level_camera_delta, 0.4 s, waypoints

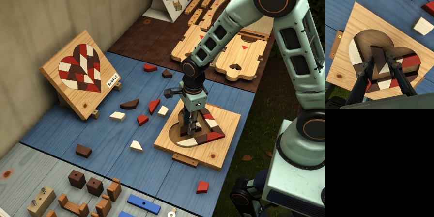R 103 884 787, 0 100 1, -36 -1 93, 34. Base. Camera 1735, 1 71 70, 100 -1 0

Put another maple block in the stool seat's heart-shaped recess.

R500493500500500500510 B500500500
